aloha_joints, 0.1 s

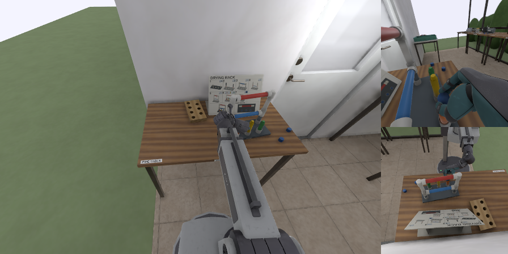R joints -9 87 45 -53 -76 140, 672 -70 131, 64 -21 -74, -31 -95 0, 21, tips 15 29 122, 24 62 123, 7 66 123, -8 29 65, -17 31 57. Torso joints 561. Base. Camera 32 181 776, 67 8 -74, 12 -99 0
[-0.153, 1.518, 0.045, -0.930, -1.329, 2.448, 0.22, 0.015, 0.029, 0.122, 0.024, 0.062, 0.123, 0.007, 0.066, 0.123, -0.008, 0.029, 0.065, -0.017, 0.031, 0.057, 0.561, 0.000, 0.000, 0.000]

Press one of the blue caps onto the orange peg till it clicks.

[-0.164, 1.513, 0.051, -0.923, -1.336, 2.452, 0.06, 0.019, 0.062, 0.106, 0.021, 0.045, 0.117, 0.005, 0.049, 0.115, -0.008, 0.029, 0.063, -0.016, 0.031, 0.058, 0.561, 0.000, 0.000, 0.000]
